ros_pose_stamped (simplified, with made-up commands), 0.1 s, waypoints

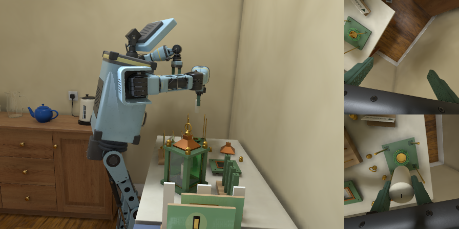R 513 74 296, 0 0 -100, 39 92 0, 39. L 468 396 447, 0 0 -100, 0 100 0, 110. Base. Camera -274 -1443 622, 36 90 -24, 93 -36 5
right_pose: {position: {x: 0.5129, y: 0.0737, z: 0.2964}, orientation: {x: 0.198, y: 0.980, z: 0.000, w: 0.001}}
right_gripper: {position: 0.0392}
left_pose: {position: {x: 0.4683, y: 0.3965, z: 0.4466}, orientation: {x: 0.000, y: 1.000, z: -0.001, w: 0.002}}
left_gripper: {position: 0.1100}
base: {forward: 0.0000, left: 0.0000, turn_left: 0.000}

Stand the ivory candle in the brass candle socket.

right_pose: {position: {x: 0.5124, y: 0.0736, z: 0.2628}, orientation: {x: 0.202, y: 0.979, z: 0.002, w: 0.003}}
right_gripper: {position: 0.0000}
left_pose: {position: {x: 0.4683, y: 0.3968, z: 0.4472}, orientation: {x: 0.000, y: 1.000, z: -0.001, w: 0.001}}
base: {forward: -0.0001, left: -0.0004, turn_left: 0.000}
